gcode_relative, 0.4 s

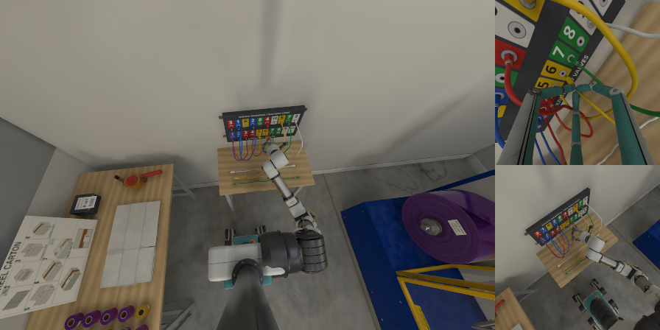R 678 -202 173, 79 5 -62, -61 -4 -79, 4, tips 0 -12 200, 7 0 196, -7 0 196. Base. Camera 44 -13 1137, 44 -4 -90, -9 -100 0

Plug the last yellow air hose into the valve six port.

G91 G1 X1.5 Y0.5 Z-1.0 A0.0 B0.0 C0.0 S10.3
